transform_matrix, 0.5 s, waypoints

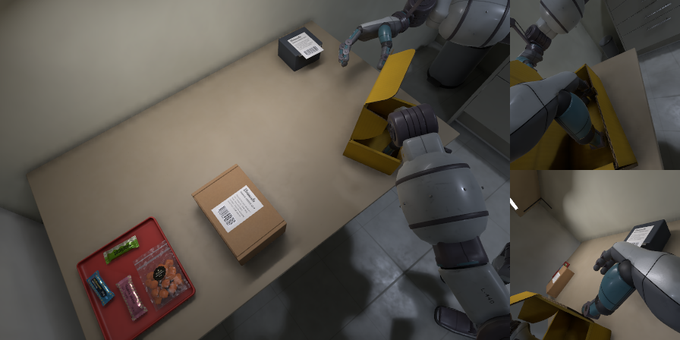R 854 -325 139, -8 95 -30, 100 6 -6, 85, tips 22 5 153, 30 109 154, 6 111 155. L 695 -158 23, 9 -1 -100, 5 100 -1, 91, tips 21 -2 154, 30 -114 154, 5 -114 155. Base. Camera 846 434 776, 22 -40 -89, -91 -41 -4
right matrix: 0.044 0.996 -0.077 0.854 0.302 0.061 0.951 -0.325 0.952 -0.065 -0.298 0.139; gripper: 0.085; thumb: 0.022 0.005 0.153; index: 0.030 0.109 0.154; middle: 0.006 0.111 0.155
left matrix: -0.995 0.054 0.089 0.695 0.053 0.999 -0.010 -0.158 -0.090 -0.006 -0.996 0.023; gripper: 0.091; thumb: 0.021 -0.002 0.154; index: 0.030 -0.114 0.154; middle: 0.005 -0.114 0.155
base: 0.000 0.000 0.000

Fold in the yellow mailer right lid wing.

right matrix: 0.047 0.998 0.029 0.807 0.302 -0.042 0.952 -0.317 0.952 -0.036 -0.303 0.141; gripper: 0.065; thumb: 0.021 0.016 0.153; index: 0.030 0.098 0.154; middle: 0.006 0.102 0.155
left matrix: -0.995 0.052 0.082 0.695 0.051 0.999 -0.012 -0.157 -0.082 -0.008 -0.997 0.011; gripper: 0.076; thumb: 0.022 -0.008 0.154; index: 0.030 -0.108 0.155; middle: 0.005 -0.112 0.155
